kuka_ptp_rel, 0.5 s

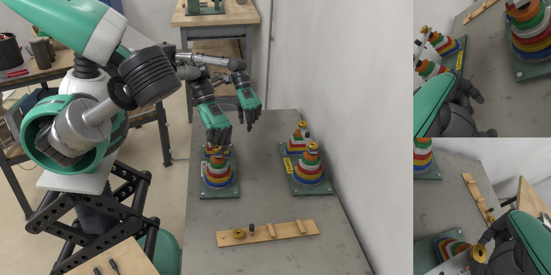R joints 139 14 -117 111 101 -97 135, 423 -60 962, -12 -8 -99, 60 -80 0, 14, tips 15 26 124, 15 65 125, 6 45 62, -10 43 56, -22 41 51. L joints 79 62 -70 98 104 -62 -40, 528 201 874, -1 -1 -100, -36 93 -1, 28, tips 15 -17 124, 15 -77 126, 6 -43 74, -10 -40 66, -22 -39 59. Torso joints 197. Base. Camera 422 -851 1531, -3 83 -56, 100 1 -5

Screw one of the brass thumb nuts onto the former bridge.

R: PTP_REL {A1 3.41, A2 12.04, A3 -0.52, A4 15.58, A5 -16.69, A6 13.78, A7 -14.65}
R: GRIP(20.0)
R: SET_thumb({thumb_x -1.0, thumb_y -12.5, thumb_z 2.3})
R: SET_index({index_x -0.9, index_y 12.8, index_z 2.1})
L: PTP_REL {A1 -0.04, A2 -0.07, A3 -0.03, A4 -0.09, A5 -0.02, A6 0.02, A7 -0.03}
